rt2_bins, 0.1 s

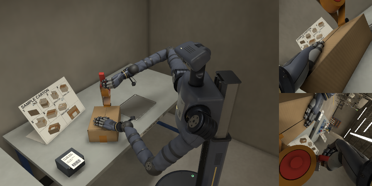R 558 -348 295, 95 -19 -25, 17 98 -9, 17, tips 11 23 125, 21 53 123, 3 57 125, -13 61 122, -27 63 111. L 552 -182 46, 38 -28 -88, -72 51 -47, 28, tips 50 -106 74, 27 -143 97, 5 -154 101, -17 -145 98, -40 -123 85. Base. Camera 375 1009 1088, -3 -84 -54, -100 5 -2

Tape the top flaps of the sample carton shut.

0 127 130 128 122 128 127 249 128 128 128 128 128 128 128 128 128 128 128 128 127 129 128 128 128 128 128 128 128 183 129 129 128 128 128 128 128 128 128 128 128 128 128 128 128 128 128 128
